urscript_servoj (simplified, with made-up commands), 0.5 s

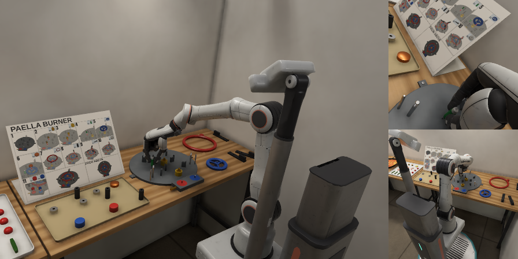R joints -6 3 110 26 47 -70, 596 166 59, 0 6 -100, 75 65 4, 0, tips 17 54 175, 23 83 178, 9 64 89, -14 61 79, -31 59 72. Torso joints 301. Base. Camera -480 796 760, 72 -57 -39, -58 -81 12
servoj([-0.1029, 0.0579, 1.9265, 0.4492, 0.8121, -1.2251])
rq_move(255)
set_thumb([0.017, 0.054, 0.175])
set_index([0.023, 0.083, 0.178])
set_middle([0.009, 0.064, 0.089])
set_ring([-0.014, 0.061, 0.079])
set_little([-0.031, 0.059, 0.072])
set_torso([0.301])
set_base([0.000, 0.000, 0.0000])

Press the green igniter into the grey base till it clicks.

servoj([-0.1035, 0.0627, 1.9352, 0.4617, 0.8016, -1.2338])
set_thumb([0.019, 0.069, 0.171])
set_index([0.025, 0.067, 0.173])
set_ring([-0.014, 0.062, 0.079])
set_little([-0.030, 0.059, 0.073])
set_base([0.000, 0.000, 0.0003])
